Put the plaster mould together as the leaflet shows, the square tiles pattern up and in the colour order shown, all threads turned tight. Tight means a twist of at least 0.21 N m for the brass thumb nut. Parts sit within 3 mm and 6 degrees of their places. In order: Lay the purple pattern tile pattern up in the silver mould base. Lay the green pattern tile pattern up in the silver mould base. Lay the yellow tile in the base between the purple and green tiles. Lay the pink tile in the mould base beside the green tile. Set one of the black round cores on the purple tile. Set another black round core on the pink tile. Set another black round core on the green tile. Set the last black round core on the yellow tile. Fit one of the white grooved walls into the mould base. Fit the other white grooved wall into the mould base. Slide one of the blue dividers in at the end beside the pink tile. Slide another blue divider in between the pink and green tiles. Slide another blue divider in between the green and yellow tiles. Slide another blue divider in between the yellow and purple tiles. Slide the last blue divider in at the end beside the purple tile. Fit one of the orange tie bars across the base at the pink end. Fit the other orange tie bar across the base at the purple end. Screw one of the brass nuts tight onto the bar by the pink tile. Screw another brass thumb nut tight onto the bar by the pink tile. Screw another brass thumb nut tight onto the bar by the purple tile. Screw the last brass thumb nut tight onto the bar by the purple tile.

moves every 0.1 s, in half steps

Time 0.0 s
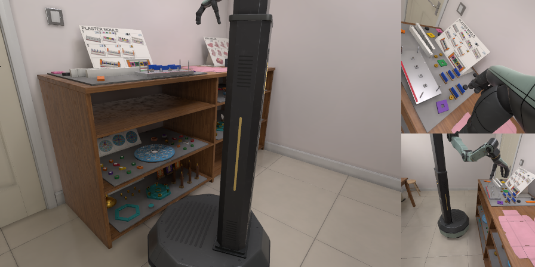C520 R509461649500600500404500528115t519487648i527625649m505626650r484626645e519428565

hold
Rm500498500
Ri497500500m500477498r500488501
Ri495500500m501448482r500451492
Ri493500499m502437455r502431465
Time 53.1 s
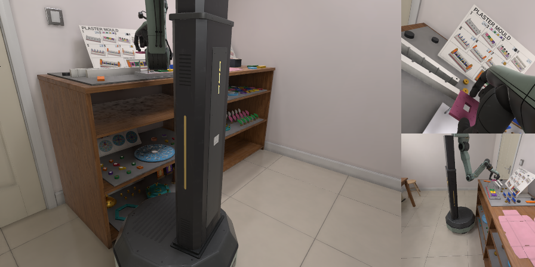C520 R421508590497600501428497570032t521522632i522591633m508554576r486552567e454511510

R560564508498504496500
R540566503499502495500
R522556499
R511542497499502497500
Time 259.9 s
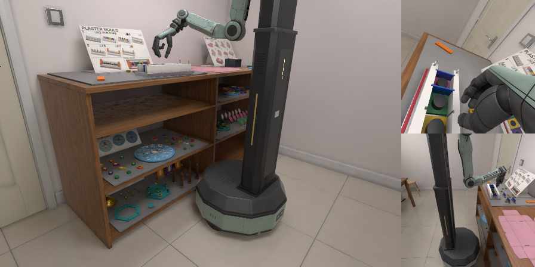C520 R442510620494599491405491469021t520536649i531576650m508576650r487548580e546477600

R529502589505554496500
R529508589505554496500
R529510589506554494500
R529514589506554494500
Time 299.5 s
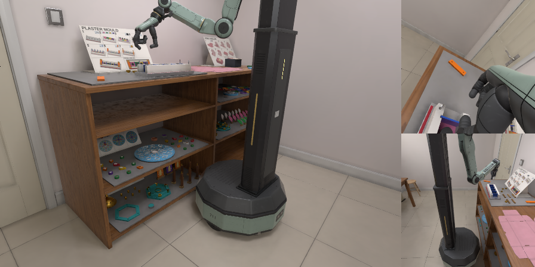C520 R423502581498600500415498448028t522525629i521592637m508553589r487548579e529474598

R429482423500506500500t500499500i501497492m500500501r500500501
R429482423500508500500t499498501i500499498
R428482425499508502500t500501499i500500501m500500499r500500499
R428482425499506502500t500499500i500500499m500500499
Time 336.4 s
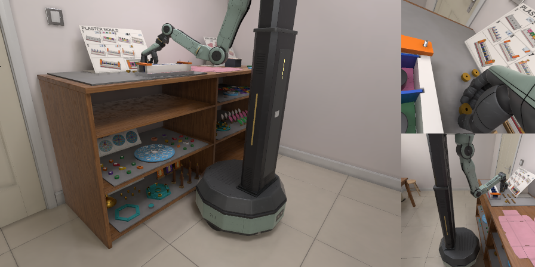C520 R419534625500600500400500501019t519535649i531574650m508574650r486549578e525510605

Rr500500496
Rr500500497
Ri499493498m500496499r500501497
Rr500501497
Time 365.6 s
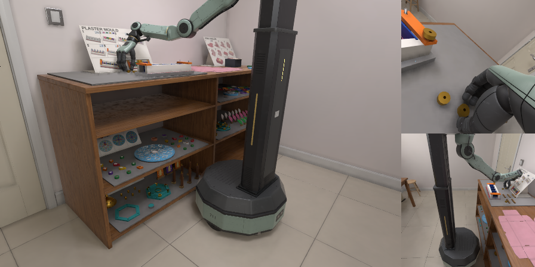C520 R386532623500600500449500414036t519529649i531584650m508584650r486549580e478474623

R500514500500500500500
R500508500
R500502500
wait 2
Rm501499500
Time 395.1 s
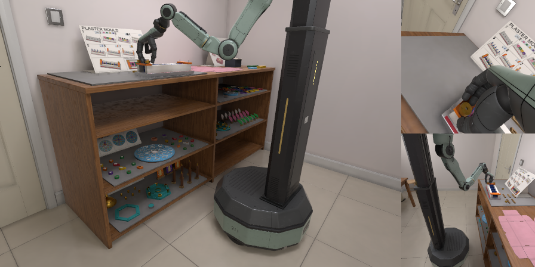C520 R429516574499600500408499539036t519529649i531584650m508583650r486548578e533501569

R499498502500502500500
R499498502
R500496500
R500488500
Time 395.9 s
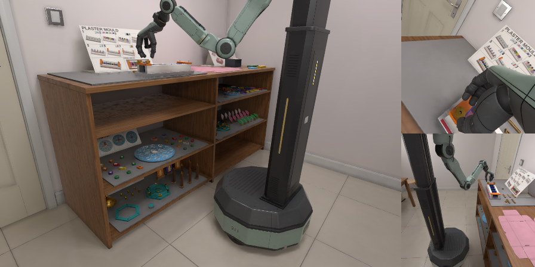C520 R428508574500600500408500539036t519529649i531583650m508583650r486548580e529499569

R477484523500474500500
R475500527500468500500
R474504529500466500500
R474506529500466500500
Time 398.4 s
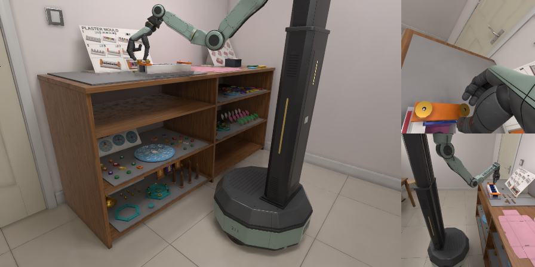C520 R414514589501600500403501475036t519529649i531583650m508583650r486548580e519490585

R500508500
R500508500
R500506500
hold
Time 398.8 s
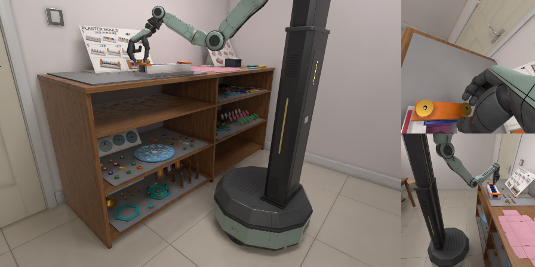C520 R414516589500600500403500475036t519529649i531583650m508583650r486548580e519490585

hold
Rt501503500i500499500m500498500
Rt501506500i500496500m500494500
R500500500500502500500i500496500
Rt500505500i500496500m500494500
R500500500500502500500t500505500i500496500m500494500
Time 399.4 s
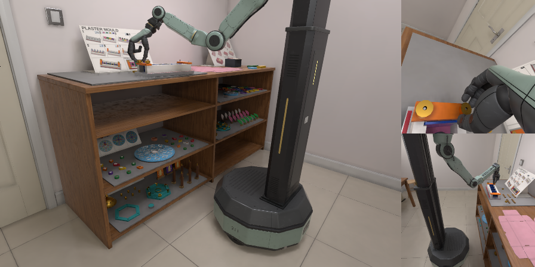C520 R414516589500600500403500476024t520535649i531579650m508577650r486548580e519491584

R500500500500504500500i500496500m500497500
Rt500500499i500496500m500500499
R503500499500504500500t500500499i500495500
R502500501500512500500t501513496i499496498m499492497r500500499
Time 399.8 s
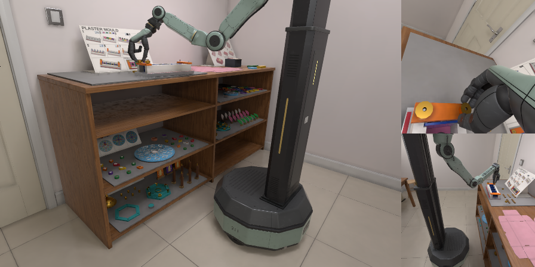C520 R414516589500600500402500478022t520536649i531576650m509577650r486548580e520491584

R500500500500520500500t502523494i498491497m499487496r500500496
R500500500500528500500t502524492i498490496m499487495
R500500500502534501500t503523493r500500496
R500500500502534501500t505526491i498489496m499486494r500500497
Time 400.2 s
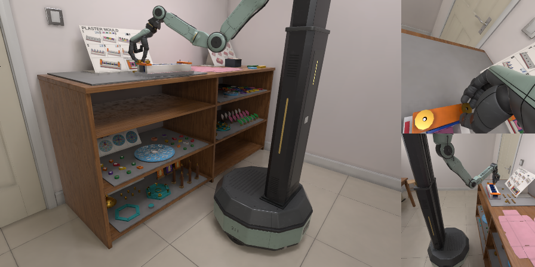C520 R414516589500600500400500498017t516538648i531574649m508575650r486548575e521493581

R499500502500534500500t507529489i498488496m499484493r500500497
R501500503500536500500t510532488i497487496m499482493r500501497
R499498502500536500500m499482492r500501497
R499498502500536500500t512532488r500501497
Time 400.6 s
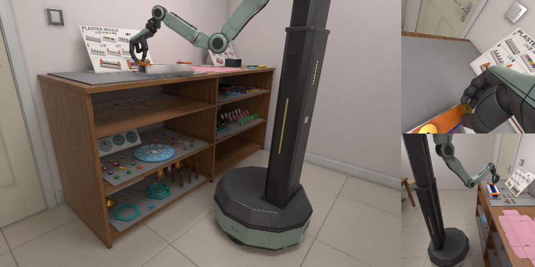C520 R414516589500600499403500524016t513539648i531573649m508575650r486549571e522494577

R500500500501534498500t514532488r500501497
R500500500501534498500
R498500499502536501500
R500500500502536501500t516532487i497486495m500485493r500502499
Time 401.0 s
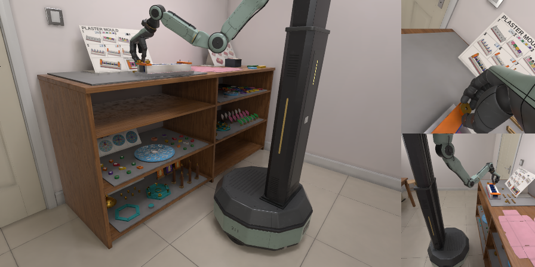C520 R414516589500600500413500549015t512539648i531574649m507573649r486550569e521493574

R500500500501536498500
R500500500501536498500
R500500500500536500500
R501500503500536500500
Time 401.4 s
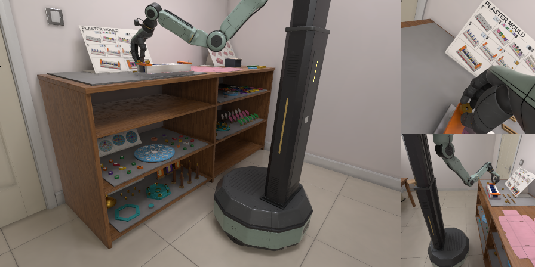C520 R413516588499600500428500570015t515540648i531573649m507575650r486552568e518491571

R501500503501536498500t515531488m500482492
R501500503501536498500
R501500503500536500500
R501500503500536500500t516532487m498481491
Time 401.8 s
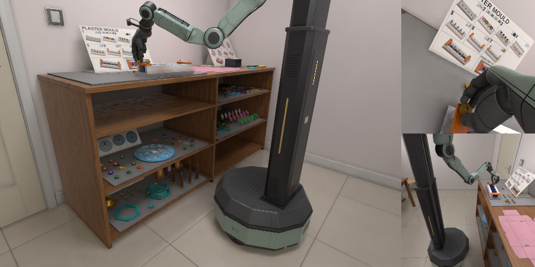C520 R413516588499600500448500585016t514539648i532573649m509575650r486552568e514487568

R502500501501534498500
R502500501501522498500t519533487
R498498499498510499500m500484493
Ri497484494m501490495
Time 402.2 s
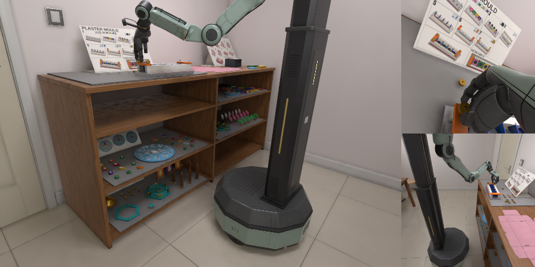C520 R414516589500600500463500593013t516540648i531575650m506569648r486552568e511484567

hold
R498502499
hold
Rt516532486i496482493
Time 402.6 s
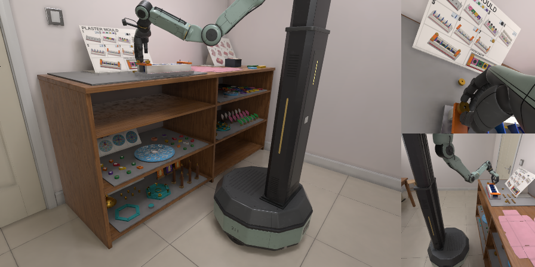C520 R414516589500600500463500593013t517540648i532576650m508569648r486552568e511485567

hold
R500500500500500500500
hold
R497500501
hold
Rt514529488m500492496
Rt508515495i498491497m500496498
Rt500500499i500500501m499500500
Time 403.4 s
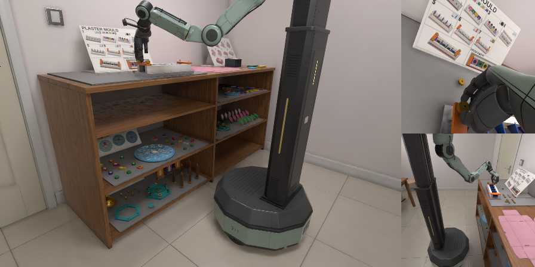C520 R415516589500600500463500593013t518540648i532577650m508569648r486552568e512485567

Rt500499500i500501500m500501500
Rm500501500
Rt501500500i500501499m500501500
Ri500502500m500502500
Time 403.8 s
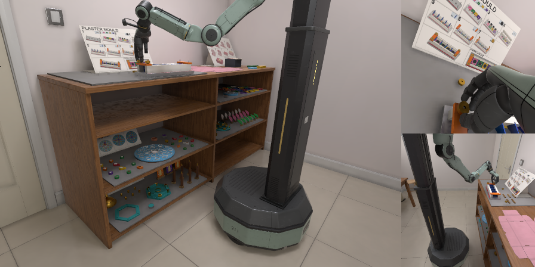C520 R415516589500600500463500593018t517538648i532579650m507570648r486552568e511485567

Rt502495500i500505500m500507500r500499501
Rt503491500i499507500m501513501r500498505
Rt503490500i499504500m501512502r500499506
Rt501496501i499501500m501506502r500499507
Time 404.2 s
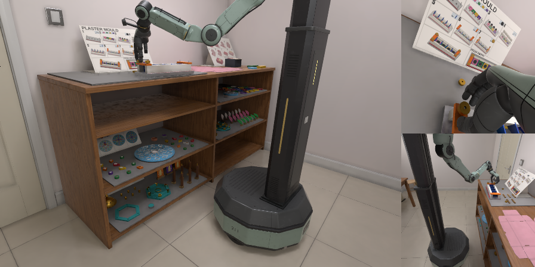C520 R414516589500600500463500593037t520528648i531585650m508583649r486550573e511485567

R498500499i499498500m500501501r500499506
R495500497r500498505
R495498497t500501500r500499503
hold
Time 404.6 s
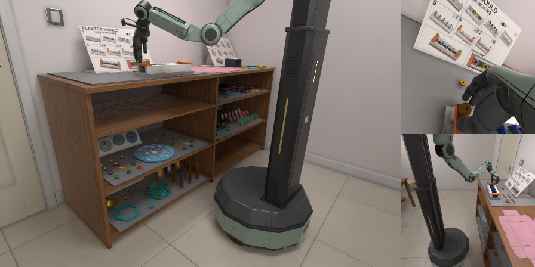C520 R413516589500600500463500593035t520529649i531583650m508583650r486548579e511484566

hold
Rt500501500
Rt500504500i500497500m500496500
Rt500505500i500496500m500495500
R499502502500502500500t500505500i500496500m500495500
Rt500505500i500496500m500495500
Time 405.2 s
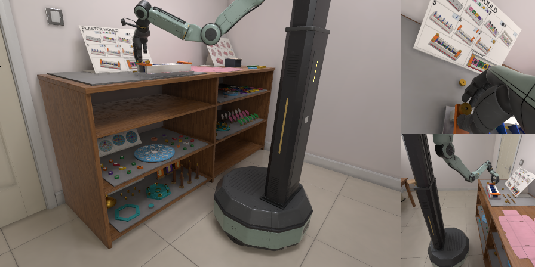C520 R413516589500600500464500593026t520534649i530579650m508578650r486548579e510484566

R500500500500502500500t500504500i500496500m500495500
Rt499500500i500495500m500495500
Ri500495500m500500499
R500500500500504500500t500507498i500498499m500496498
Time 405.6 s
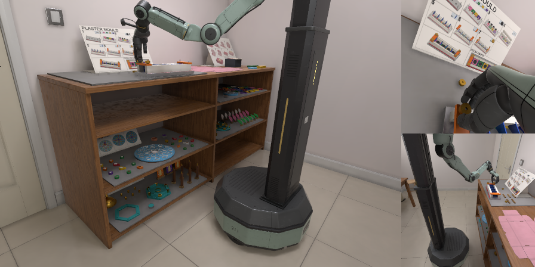C520 R413516589500600500465500594022t520535649i531575650m508576650r486548579e510484566

R501500498500512500500t502520494i499494497m499491496r500500498
R501498498500522500500t503530490i498489496m499486495r500500496
R500498500500528500500t502524492i498490497m499488495
R500498500500532500500t503522493r500500497
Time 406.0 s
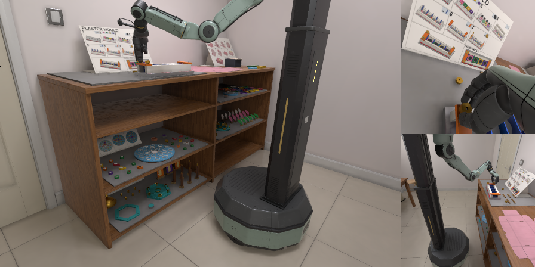C520 R413516589500600500479500598017t518539648i531574649m508575650r486548576e507480565

R500498500500532500500m500487495r500500497
R502498501500532500500t506523492i498490497r500500497
R502498501500534500500t507526490i498489496m500486494r500501497
R502498501500534500500t509529489i498488496m499484493r500501497
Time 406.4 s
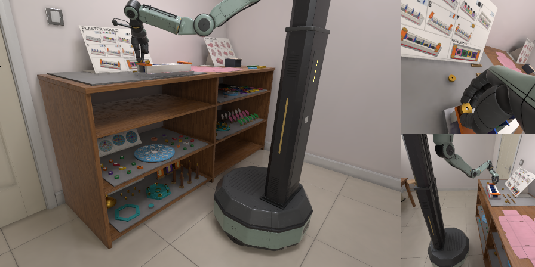C520 R413516589500600500504500600016t515539648i531573649m508576650r486549572e501473564

R502498501498532499500t511531488i497487495m499483492r500501497
R502498501498532499500r500501497
R504498500500524500500t514530488m499482492
R502498501500498500500t516530488i497489496r500502498
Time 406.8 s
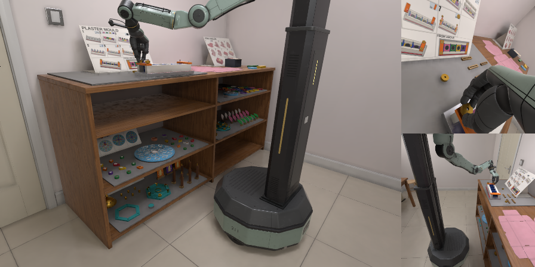C520 R412516589499600500524500597015t511540647i531571649m508576650r486550568e495464564

hold
Rt518531488
hold
hold
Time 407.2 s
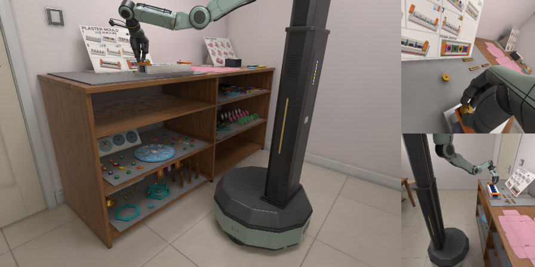C520 R412516589500600500520500598015t513540648i531571649m508576650r486552567e497466564

Rt515526491i497490497m499484494
Rt507511498i499496499m500493498
Rt499500500i500500499m501500500
Rt500500499i500501500m500500499
R503500499t501500500m500501500
Rt501500500i500501500m500501500
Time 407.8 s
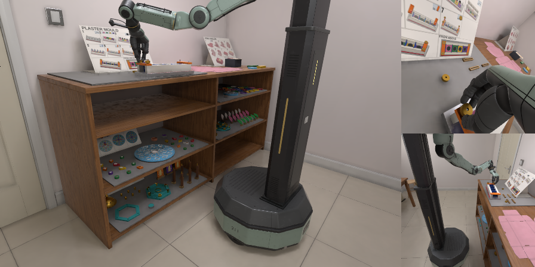C520 R413516589500600500520500598020t512537648i532573649m508577650r486552567e496466564

Rt501499500i500502500m500502500
Rt503494500i500507500m500506500r500499502
Rt506490500i500511500m500507500r500497507
Rt505493501i499510501m500504500r500497508
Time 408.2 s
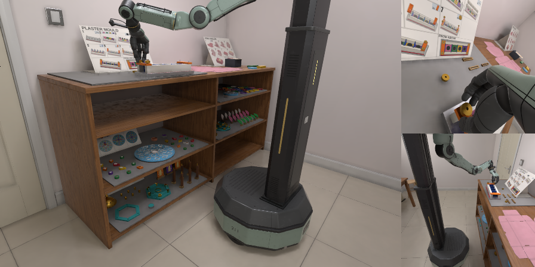C520 R413516589500600500520500598035t516529648i532583649m508584650r486549572e496466564

Rt504497501i499503501r500498508
Rr500500505
Rr500500504
hold
hold
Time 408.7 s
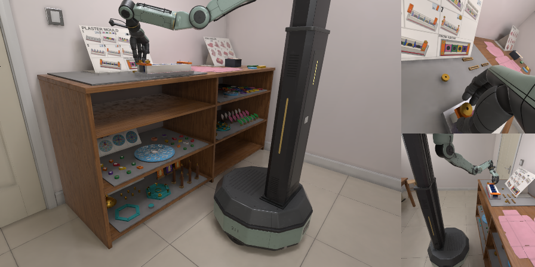C520 R413516589500600500520500598037t519528649i531584650m508584650r486548580e496466564

R500498500
R500496500
R500488500
R500476500
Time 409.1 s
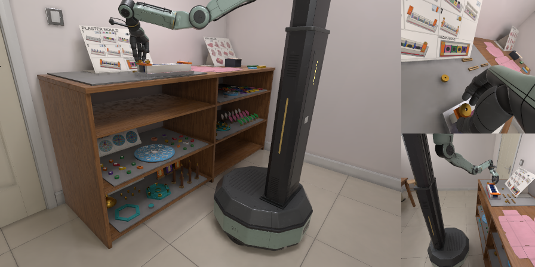C520 R413514589500600500520500598037t519528649i531584650m508584650r486548580e496465564

R497464505500492500500
R494460510500484500500
R487478518500470500500
R479502527502456501500
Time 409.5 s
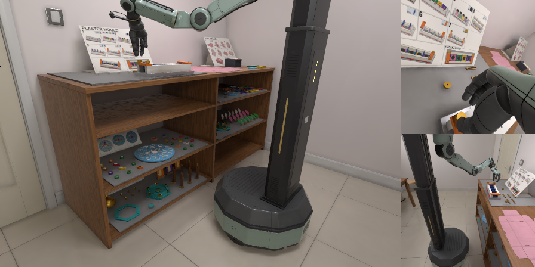C520 R410508591500600500503500600037t519528649i531584650m508584650r486548580e497467565

R476520532503448499500
R473524533502444501500
R473524533502444501500
R478524533501444503500
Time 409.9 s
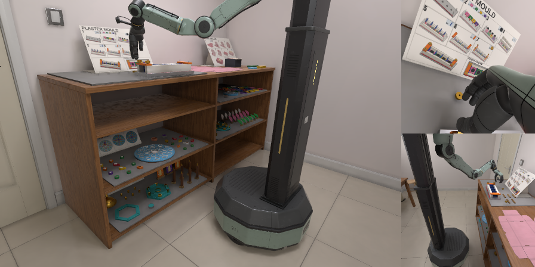C520 R405513599500600501461499592037t519528649i531584650m508584650r486548580e503475570

R477524531501444503500
R479524532501446503500
R481520528499446502500
R485518526499444502500
